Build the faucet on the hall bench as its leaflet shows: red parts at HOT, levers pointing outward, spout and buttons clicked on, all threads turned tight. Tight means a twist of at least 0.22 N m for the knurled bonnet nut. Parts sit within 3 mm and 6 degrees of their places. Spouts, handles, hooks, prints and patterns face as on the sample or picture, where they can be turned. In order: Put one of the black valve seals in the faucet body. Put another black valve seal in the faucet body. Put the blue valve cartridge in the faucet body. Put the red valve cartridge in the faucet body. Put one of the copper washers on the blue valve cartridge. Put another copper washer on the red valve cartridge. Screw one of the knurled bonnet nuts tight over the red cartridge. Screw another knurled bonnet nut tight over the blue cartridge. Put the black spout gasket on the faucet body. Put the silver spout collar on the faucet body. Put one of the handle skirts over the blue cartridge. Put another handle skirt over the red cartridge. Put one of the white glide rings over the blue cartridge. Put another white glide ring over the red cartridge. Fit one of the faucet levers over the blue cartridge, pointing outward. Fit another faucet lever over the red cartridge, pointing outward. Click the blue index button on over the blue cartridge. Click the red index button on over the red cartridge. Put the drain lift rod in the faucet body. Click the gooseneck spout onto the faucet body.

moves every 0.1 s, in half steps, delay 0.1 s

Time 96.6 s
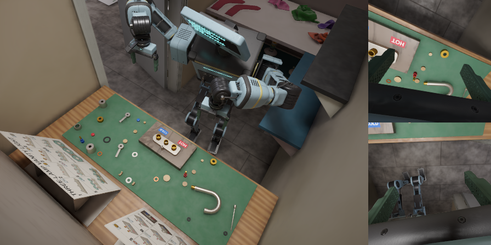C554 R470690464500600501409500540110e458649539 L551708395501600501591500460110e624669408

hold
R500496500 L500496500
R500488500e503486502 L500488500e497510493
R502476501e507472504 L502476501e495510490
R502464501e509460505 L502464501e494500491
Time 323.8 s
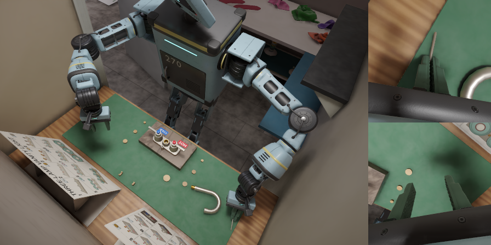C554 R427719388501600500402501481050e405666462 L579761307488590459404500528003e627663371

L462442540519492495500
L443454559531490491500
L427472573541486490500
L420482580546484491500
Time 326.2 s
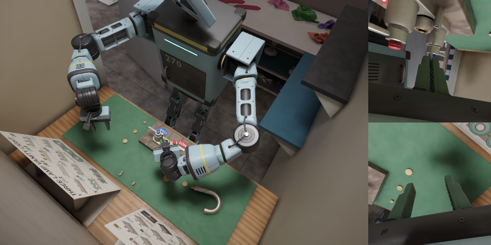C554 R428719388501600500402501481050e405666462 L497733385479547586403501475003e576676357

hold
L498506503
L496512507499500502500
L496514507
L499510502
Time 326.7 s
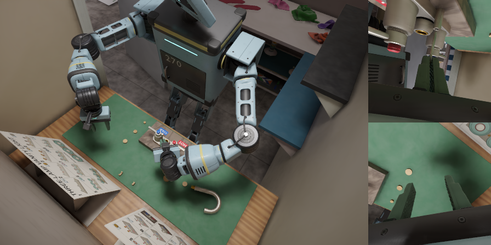C554 R427719389501600500402501481050e405666462 L496735386479548585403500476003e575677357

L500506500
hold
hold
L500510500
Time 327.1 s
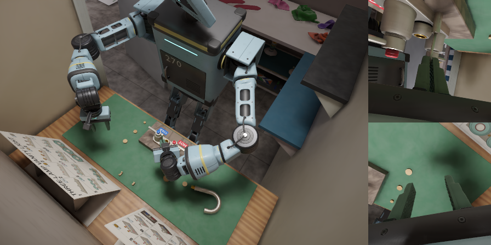C554 R427719389501600500402501481050e405666462 L496736386479548585403500476003e575678358

L500522500
L500528500
L500528500
L500526500e489508503
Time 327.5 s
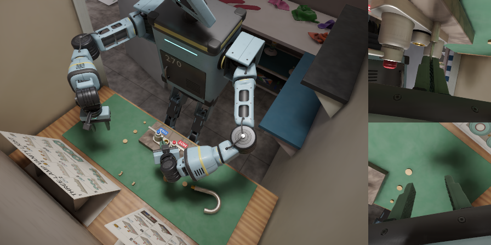C554 R427719389501600500402501481050e405666462 L496740386479547585403500476003e574680358

L500520500
hold
hold
hold
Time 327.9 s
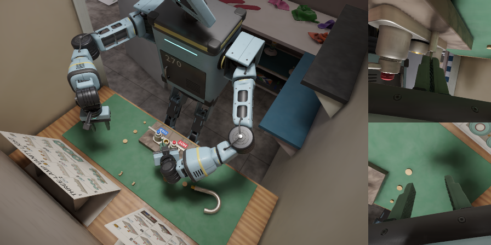C554 R427719389501600500402501481050e405666462 L496743386479548585403500476003e573682359

L500502500500500500514
hold
hold
hold
L501494494
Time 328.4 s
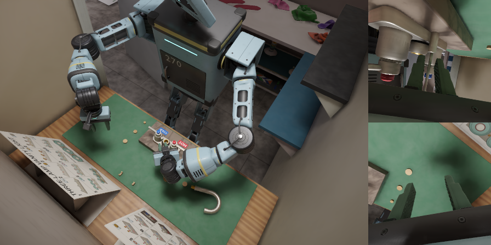C554 R427719389501600500402501481050e405666462 L496744386479548585403500476017e573682359

L505486480e506504501
L509478470498498499514e514500499
L512470472497494498500
L513474475490478496500
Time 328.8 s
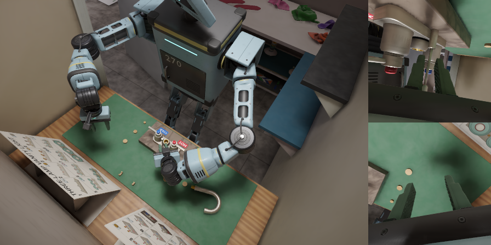C554 R427719388501600500402501481050e405666462 L498740381478548585403500474024e576681358

L514490473481456493500
L518506471475440487500
L522512469474434484500e594454504
L521512466477434481500
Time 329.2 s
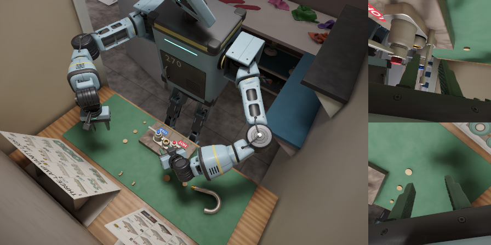C554 R427719388501600500402501481050e405666462 L500739377459560569414501449031e590676358

L520510468480438479500
L519508469482442480500e532444501
L518508474488450481500e513442498
L518508478492456483500e498448496
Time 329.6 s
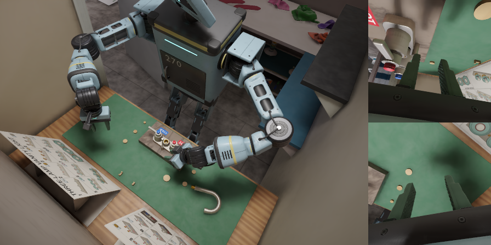C554 R427719389501600500402501481050e405666462 L505741370445576536446501416031e603664359

L518506478493458481500e497456498
L521508480495456481500e500480500
L521506478495456481500e510502504
L525510478497454477500e514520504
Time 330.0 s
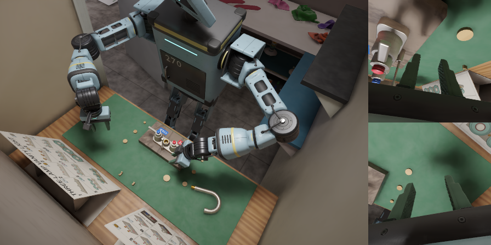C554 R427719388501600500402501481050e405666462 L510742365449585512479501402031e604656359

L528508473500444474500e503522502
L531510472502436471500
L533508473504434470500
L534508476507434469500
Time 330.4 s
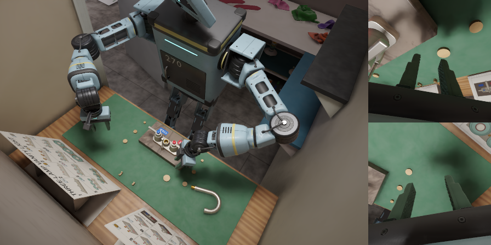C554 R428719389501600500402501481050e405666462 L516744360466594494521501402031e603659359

L537508478511434471500
L536508480516434474500e474494493
L535508481520434475500
L534506483524434477500
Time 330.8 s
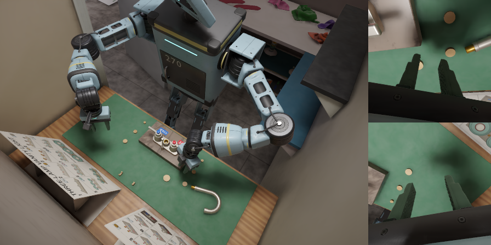C554 R427719389501600500402501481050e405666462 L524746355490599493565501424031e598659357

L534508486526434481500
L532506487526434485500
L529506487526434488500
L529506487530436490500e508506502
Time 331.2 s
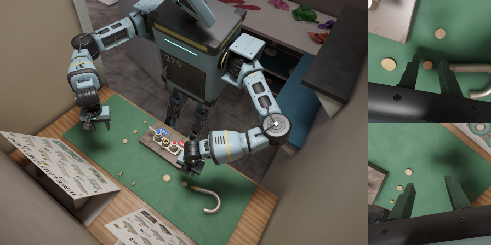C554 R427719389501600500402501481050e405666462 L530747353503600508591500458031e597660357

L526504485531436496500e514506504
L523504486532434498500
L522506488531434503500
L521504485529436506500
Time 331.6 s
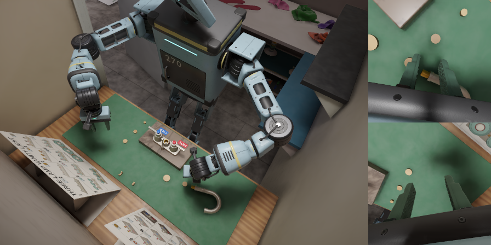C554 R427719389501600500402501481050e405666462 L535748350498595531600500506031e600662358

L519502484529436511500
L518502483528436512500
L517504480526434516500e549510520
L515502479523434519500
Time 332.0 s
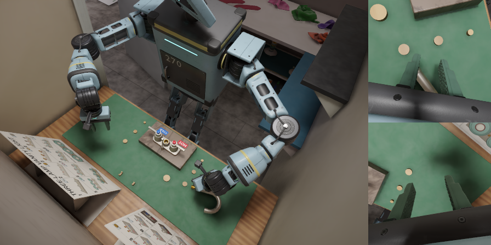C554 R427719389501600500402501481050e405666462 L540749346470585544582499557031e612666363

L515502476520434524500
L514500473517436527500
L516504474515436528500
L515508476512442526500
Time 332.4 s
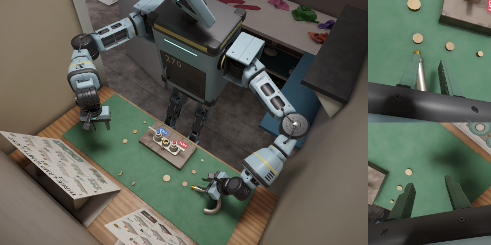C554 R428719389501600500402501481050e405666462 L543749340437570532545500589031e624669370

L513518482505466515500
L508520491501488506500
L500514496
hold
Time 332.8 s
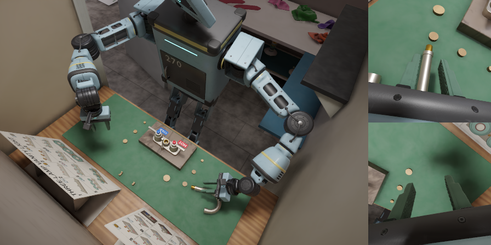C554 R427719389501600500402501481050e405666462 L545753337425563520525499597031e626671372

hold
L501502503
L501510503
L500520500499500497500
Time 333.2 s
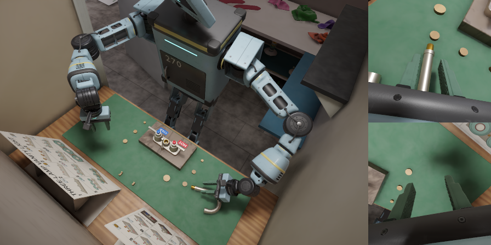C554 R427719389501600500402501481050e405666462 L545753337425563520525499597031e626671372

L499530497
L500534500e490528501
L499528502e494528506
L500518500e497518505
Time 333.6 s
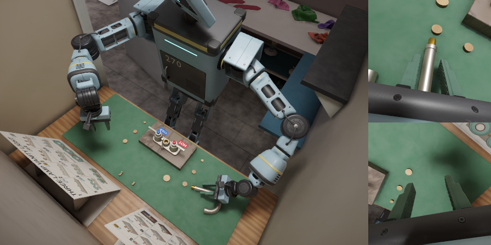C554 R427719389501600500402501481050e405666462 L545759337425564520525499597031e624675372

hold
L500504500
hold
L500500500500500500469
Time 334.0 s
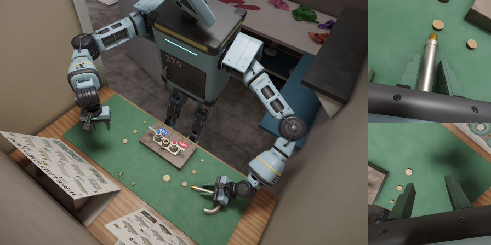C554 R427719389501600500402501481050e405666462 L545761337425564520525499597031e624677372

hold
hold
hold
hold
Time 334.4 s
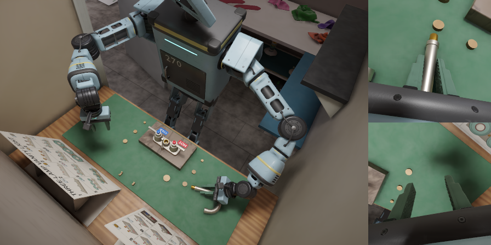C554 R428719389501600500402501481050e405666462 L545761337425564520525499597019e624677372

hold
L499484502
L498468503500502500500
L493450507497508498500e517480506
L491446518497516493500
L489452526493536484500
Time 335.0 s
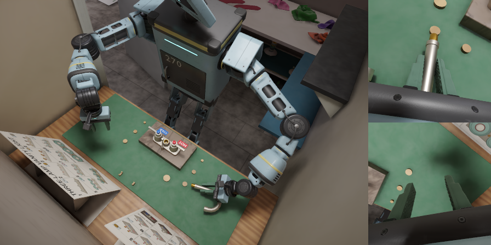C554 R428719388501600500402501481050e405666462 L544754339427564523529499596019e626674373

L488460530488554478500
L486470534482564475500
L485476536480564476500
L486476534479564477500
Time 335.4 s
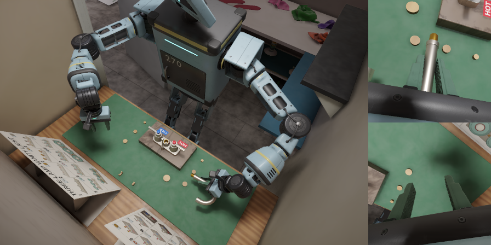C554 R427719388501600500402501481050e405666462 L542746346450577541563500577019e620671368

L485476533477566481500
L484476530474566484500e457484474
L482476529472564488500e460480478
L481474528470564491500
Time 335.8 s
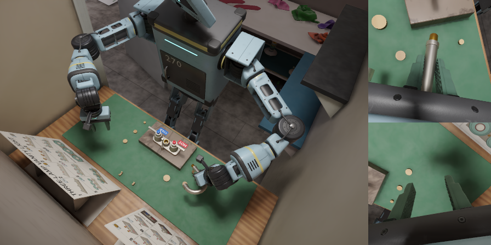C554 R428719388501600500402501481050e405666462 L539742352479587544590499545019e613669364

L479472527470564496500
L482476526471564498500
L478474524471564501500
L475472525471562506500
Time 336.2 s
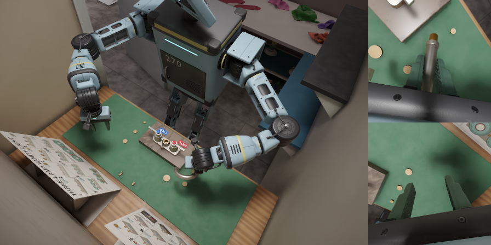C554 R427719389501600500402501481050e405666462 L535737358501596529600499498019e606666360

L474472527470562510500
L473472525473564514500e491484495
L470472526474564515500e493484496
L468472525477562519500e500488500
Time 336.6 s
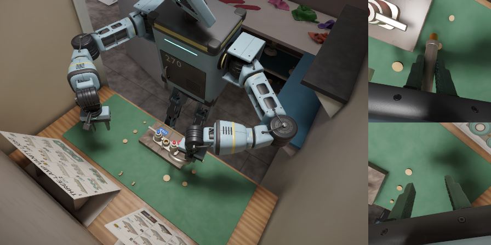C554 R428719389501600500402501481050e405666462 L529731363503600504585500447019e602663359

L467470527479562522500e508490502
L468472530483562525500e514492504
L468472532484564526500e517496506
L466468533488564528500e523494509
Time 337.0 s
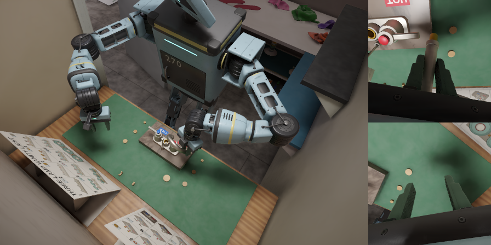C554 R428720389501600501402501481050e405666462 L523727369488599492556500417019e604662359

L465470535491562530500
L466470536496562530500
L467472538498564529500
L466472540501564529500
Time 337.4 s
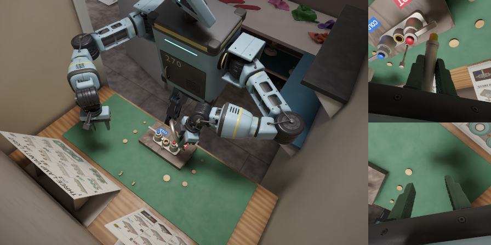C554 R427719389501600500402501481050e405666462 L514720377462592498506500400019e610661361

L467476543506564529500
L466482547510564530500
L468492548511560528500
L470512545509546520500e472516492
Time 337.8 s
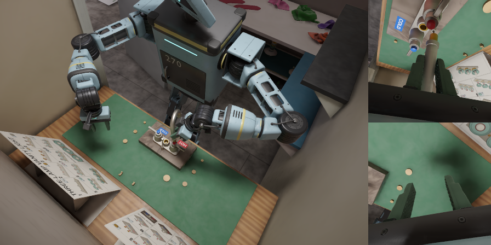C554 R427719389501600500402501481050e405666462 L508716385448583520465501406019e611662362

L471532539507528511500e464520490
L481552528504512505500e469526493
L490562517
L496550507
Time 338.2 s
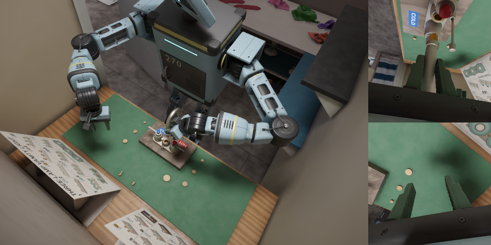C554 R427719388501600500402501481050e405666462 L502722393447577536444500417019e605667360

L499530502
L502514501
hold
hold
